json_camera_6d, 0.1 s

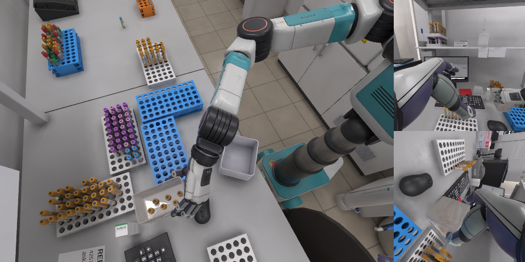R -51 166 509, -72 42 55, 31 91 -28, 72, tips 16 4 122, 21 92 122, 4 89 123, -12 88 119, -28 88 104. L 240 214 239, -71 1 70, 64 -41 65, 93, tips 15 10 122, 21 -103 119, 4 -105 123, -13 -106 119, -28 -101 98. Camera 700, -1 -44 -90
{"right": {"position": [-0.051, 0.166, 0.509], "rotation": [0.621, 0.033, 0.783, 0.310, 0.907, -0.284], "gripper": 0.072, "thumb": [0.016, 0.004, 0.122], "index": [0.021, 0.092, 0.122], "middle": [0.004, 0.089, 0.123], "ring": [-0.012, 0.088, 0.119], "little": [-0.028, 0.088, 0.104]}, "left": {"position": [0.240, 0.214, 0.239], "rotation": [-0.293, -0.913, -0.283, 0.640, -0.408, 0.651], "gripper": 0.093, "thumb": [0.015, 0.010, 0.122], "index": [0.021, -0.103, 0.119], "middle": [0.004, -0.105, 0.123], "ring": [-0.013, -0.106, 0.119], "little": [-0.028, -0.101, 0.098]}}

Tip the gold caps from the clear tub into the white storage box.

{"right": {"position": [-0.022, 0.138, 0.480], "rotation": [0.778, -0.002, 0.629, 0.262, 0.910, -0.321], "gripper": 0.057, "thumb": [0.016, 0.036, 0.118], "index": [0.020, 0.079, 0.124], "middle": [0.004, 0.079, 0.122], "ring": [-0.012, 0.085, 0.119], "little": [-0.028, 0.088, 0.105]}, "left": {"position": [0.240, 0.214, 0.239], "rotation": [-0.293, -0.913, -0.283, 0.640, -0.408, 0.651], "gripper": 0.093, "thumb": [0.015, 0.010, 0.122], "index": [0.021, -0.103, 0.119], "middle": [0.004, -0.105, 0.123], "ring": [-0.013, -0.106, 0.119], "little": [-0.028, -0.101, 0.098]}}
